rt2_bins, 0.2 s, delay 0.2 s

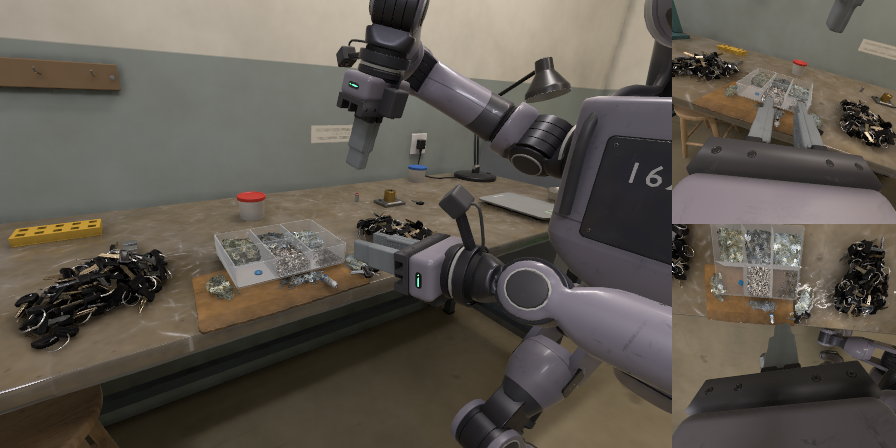R 415 -329 214, 8 -24 -97, -97 -26 -2, 0. L 445 -235 107, 22 -97 -12, -97 -23 1, 30. Camera 713 107 303, -48 -80 -35, -86 51 3

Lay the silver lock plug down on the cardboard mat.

1 128 128 128 128 128 128 255 128 128 128 128 128 128 174
